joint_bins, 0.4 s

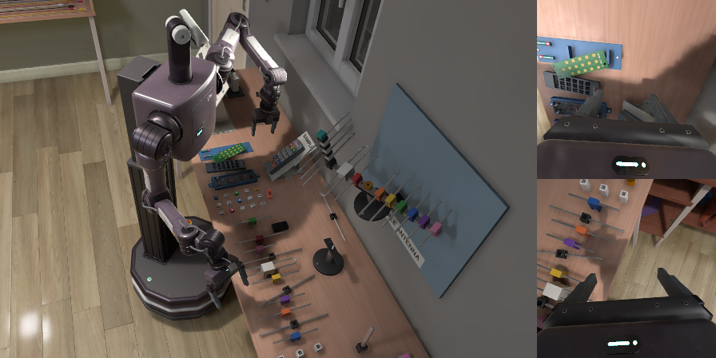R joints -7 -5 35 120 -40 -80 29, 437 -399 109, 45 -19 -88, -39 -92 0, 110. L joints 71 105 -92 137 -73 -8 73, 234 364 135, -5 -5 -100, 74 67 -7, 82. Torso joints 748. Base. Camera 706 -1079 1448, -19 66 -73, 93 37 9

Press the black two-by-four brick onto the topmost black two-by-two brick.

128 128 128 128 128 128 128 255 128 49 139 119 110 116 199 191 128 128 128 128
